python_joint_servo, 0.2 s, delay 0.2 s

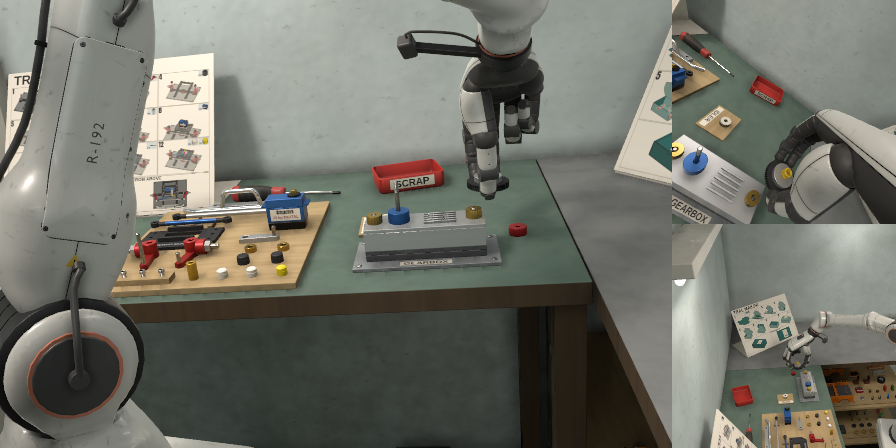R joints 40 15 93 21 61 -86, 599 -292 97, 1 1 -100, 98 20 1, 46, tips 21 31 177, 33 98 178, 9 100 178, -15 61 79, -31 60 72. Torso joints 409. Base. Camera -377 -433 400, 88 33 -34, 31 -94 -11
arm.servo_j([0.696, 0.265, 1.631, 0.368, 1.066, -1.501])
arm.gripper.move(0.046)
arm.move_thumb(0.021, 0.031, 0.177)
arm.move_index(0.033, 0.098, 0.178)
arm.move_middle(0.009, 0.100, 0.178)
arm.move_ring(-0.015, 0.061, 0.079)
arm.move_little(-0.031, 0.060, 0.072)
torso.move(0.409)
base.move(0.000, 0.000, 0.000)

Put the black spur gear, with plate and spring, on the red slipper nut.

arm.servo_j([0.728, 0.414, 1.494, 0.389, 1.061, -1.547])
arm.gripper.move(0.032)
arm.move_thumb(0.022, 0.047, 0.174)
arm.move_index(0.032, 0.091, 0.176)
arm.move_middle(0.009, 0.092, 0.176)
arm.move_ring(-0.015, 0.062, 0.079)
